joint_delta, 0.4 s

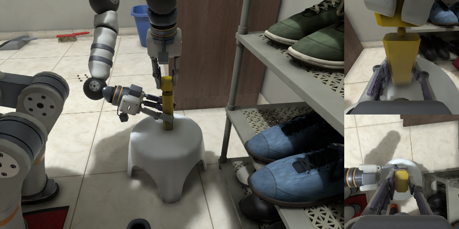R joints 135 -17 57 69 -77 -44 -1, 450 175 338, 4 26 -97, 99 -12 1, 31. L joints 91 34 47 95 -44 82 -43, 452 176 222, 92 -12 -37, -12 -99 0, 49. Torso joints 91. Camera 408 -433 636, 8 82 -57, 99 -10 -1

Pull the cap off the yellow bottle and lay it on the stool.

R533508517523516485504488 L504503498507503499496491
